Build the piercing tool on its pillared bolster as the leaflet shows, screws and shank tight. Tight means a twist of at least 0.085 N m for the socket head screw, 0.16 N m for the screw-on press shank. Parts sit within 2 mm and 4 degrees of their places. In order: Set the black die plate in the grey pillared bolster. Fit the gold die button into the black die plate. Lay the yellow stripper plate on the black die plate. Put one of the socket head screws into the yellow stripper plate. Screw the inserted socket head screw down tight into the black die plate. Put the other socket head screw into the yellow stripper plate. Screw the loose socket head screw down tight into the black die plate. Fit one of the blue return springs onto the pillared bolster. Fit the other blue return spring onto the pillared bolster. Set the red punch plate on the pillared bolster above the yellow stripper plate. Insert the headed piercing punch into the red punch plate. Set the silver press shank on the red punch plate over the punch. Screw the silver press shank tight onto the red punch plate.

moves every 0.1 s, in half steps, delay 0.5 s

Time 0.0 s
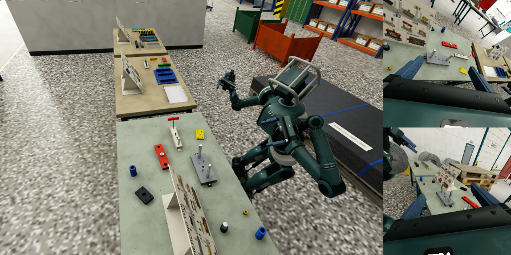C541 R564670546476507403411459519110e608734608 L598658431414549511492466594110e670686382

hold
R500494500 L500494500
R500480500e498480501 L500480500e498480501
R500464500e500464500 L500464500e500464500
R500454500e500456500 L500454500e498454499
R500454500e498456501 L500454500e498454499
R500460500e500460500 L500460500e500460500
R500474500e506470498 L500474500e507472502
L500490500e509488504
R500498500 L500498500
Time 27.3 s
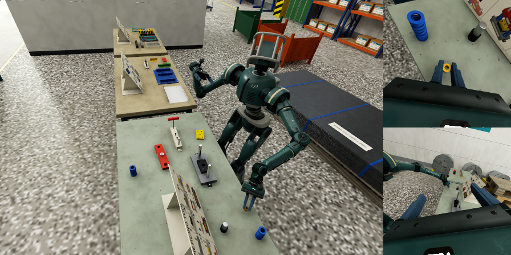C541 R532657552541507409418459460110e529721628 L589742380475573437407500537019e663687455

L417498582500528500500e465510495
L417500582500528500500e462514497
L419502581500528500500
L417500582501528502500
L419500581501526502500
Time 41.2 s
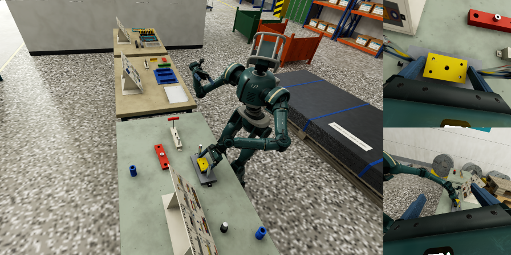C541 R532657552541507409418459460110e528721628 L532741446438576479468501595104e640694457

L565414517500488500500e549456490
L563412517500484500500
L563412515500482500500
L564410513500480500500
L563410511500478500500
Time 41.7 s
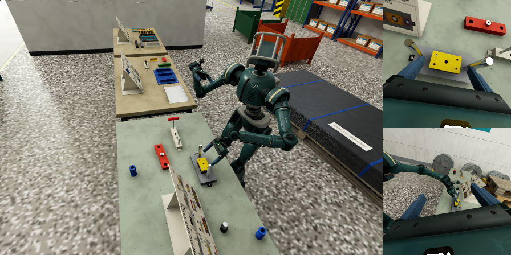C541 R532657552541507409418459460110e528721628 L542724449439576477465501594104e649688454

L562410511500478500500
L560408514500478500500
L562408513500478500500
L562410511500478500500
L553422512500480500500
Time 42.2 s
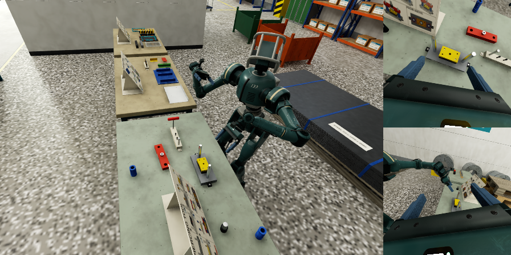C541 R532657552541507409418459460110e528721628 L558702453442575467451501587104e659679453

L542440509500484500500
L526462505502490499500
L511484501
hold
hold
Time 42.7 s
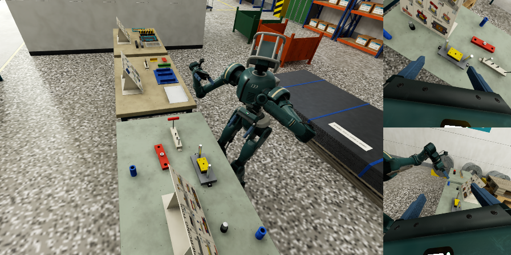C541 R532657552541507409418459460110e528721628 L576676458450574455434500575104e663670453

hold
hold
hold
L500502500
hold
hold
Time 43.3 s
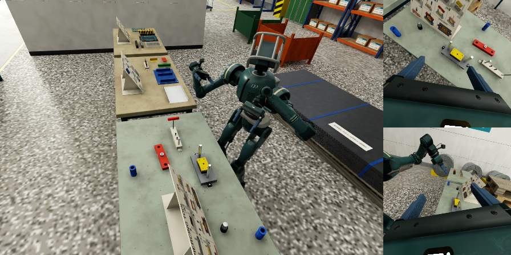C541 R532657552541507409418459460110e528721628 L579671458452575454430499572104e662668453

hold
B501501501
B504505503
B509510506
B515515509
B519519512
B523523515
B527528517
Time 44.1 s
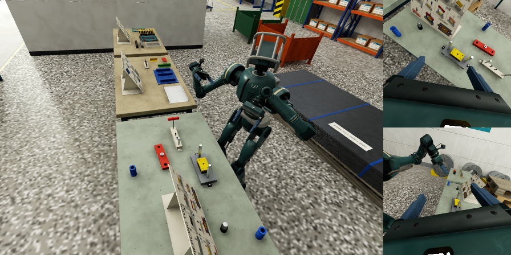C541 R532657551541507409418459460110e528721627 L579671458452575454430500572104e663668452

B529531519
B531533520
B533535522
B535537523
B536537523
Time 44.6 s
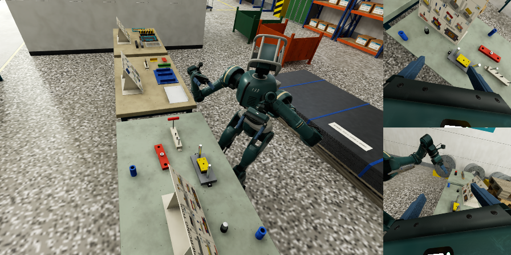C541 R531657530545507411420459456110e523721606 L583671439455575451427500568104e666668438

B535537522
B534536522
B532534522
B531532520
B528529518
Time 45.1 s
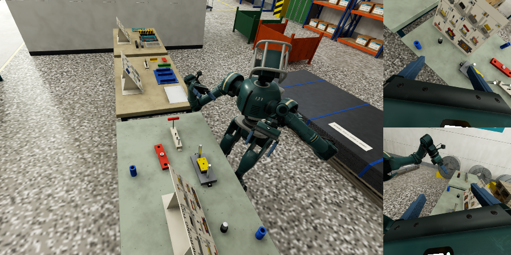C541 R532657495553507415424459449110e518721570 L591671409459575448421499562104e674668415

B524526516
B520522514
B517517511
B513512508
B507507504
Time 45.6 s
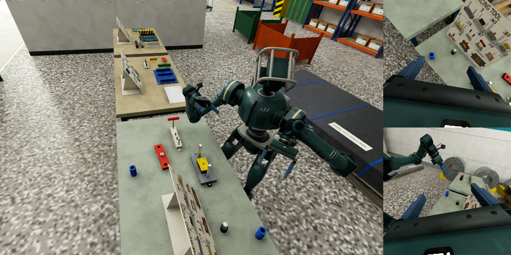C541 R535657462559507420428459444110e515721536 L601671381463575445417499555104e683668394

hold
hold
hold
hold
hold
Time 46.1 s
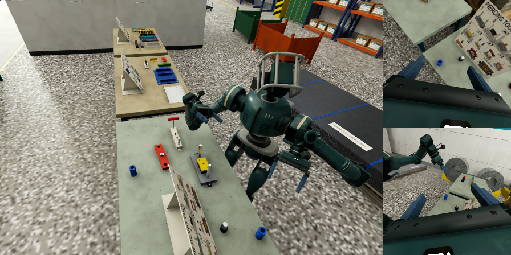C541 R538657447562507422431459441110e515721520 L607671368465575444415499552104e689668385

hold
R499502502502502499460
R487518512511508501460
R476536524521514500460
R462552536531520499460
